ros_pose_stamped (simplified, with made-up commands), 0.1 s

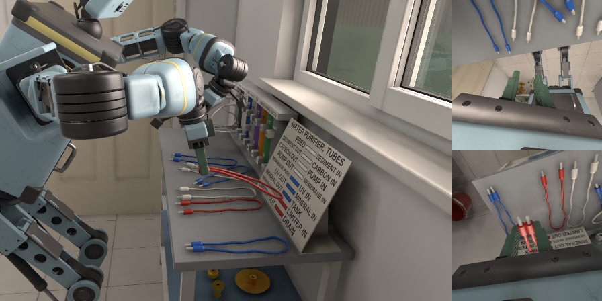R 419 -300 170, 26 -2 -97, 4 100 -1, 28. L 447 29 193, -44 24 -87, -50 -87 1, 28. Base. Camera 274 -1114 524, 22 91 -35, 98 -21 8
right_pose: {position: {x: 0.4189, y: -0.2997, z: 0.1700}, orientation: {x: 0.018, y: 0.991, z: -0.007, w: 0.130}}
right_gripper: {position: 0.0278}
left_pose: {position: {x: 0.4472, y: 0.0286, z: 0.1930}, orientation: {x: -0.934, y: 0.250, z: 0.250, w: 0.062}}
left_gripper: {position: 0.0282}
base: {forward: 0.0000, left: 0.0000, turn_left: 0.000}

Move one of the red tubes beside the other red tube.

right_pose: {position: {x: 0.4189, y: -0.2992, z: 0.1703}, orientation: {x: 0.018, y: 0.991, z: -0.008, w: 0.131}}
right_gripper: {position: 0.0000}
left_pose: {position: {x: 0.4472, y: 0.0290, z: 0.1931}, orientation: {x: -0.934, y: 0.250, z: 0.249, w: 0.061}}
base: {forward: 0.0002, left: -0.0059, turn_left: 0.000}
